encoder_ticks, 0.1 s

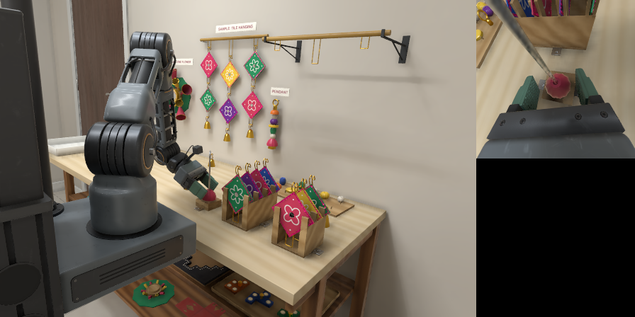R joints -43 40 121 121 -66 163, 390 103 57, 30 -79 -54, -94 -34 -3, 64. Torso joints 448. Base. Camera -228 -604 410, 71 66 -25, 69 -72 5
1563,2508,3426,3420,1302,3903,64,448,0,0,2048

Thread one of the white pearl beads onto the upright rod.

1508,2491,3392,3481,1260,3867,64,448,0,0,2048
